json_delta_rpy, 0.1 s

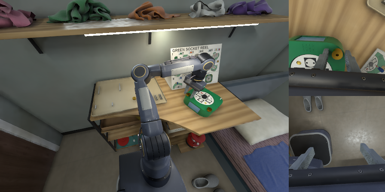R 328 -348 842, 0 0 -100, 0 -100 0, 110. L 358 449 859, 0 0 -100, -38 93 0, 38. Base. Head 78 47. Camera -13 79 1310, 14 67 -73, 98 -20 0

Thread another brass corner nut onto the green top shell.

{"left": {"position": {"x": 0.2, "y": 0.7, "z": 0.2}, "rotation": {"roll": 0.0, "pitch": 0.0, "yaw": 2.3}}}
